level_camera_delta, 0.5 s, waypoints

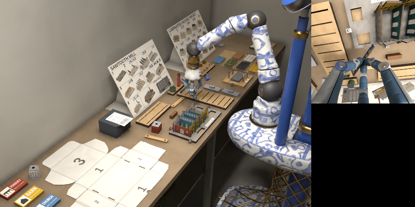R 184 1093 1858, 1 100 1, -94 1 -33, 0, tips 0 -8 147, 5 5 146, -6 5 146. Base. Camera 1180, -1 53 85, 100 1 0

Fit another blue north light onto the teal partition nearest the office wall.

R503477402499441499499t501516491i488488491m512490491 B500500500
